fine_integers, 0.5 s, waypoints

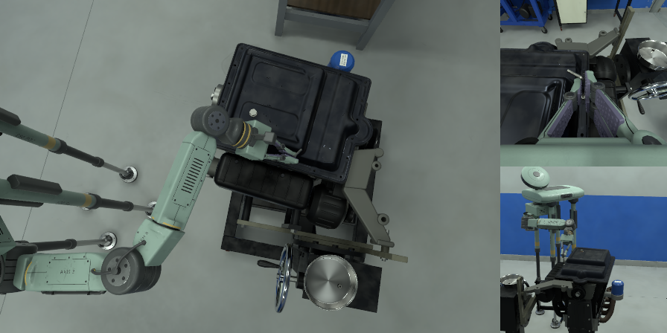R 389 732 1025, 61 53 -59, 65 -76 0, 4. Camera 476 552 1885, -14 9 -99, 56 83 0
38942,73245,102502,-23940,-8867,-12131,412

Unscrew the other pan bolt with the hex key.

39468,73072,102506,-19017,-14679,-9534,0
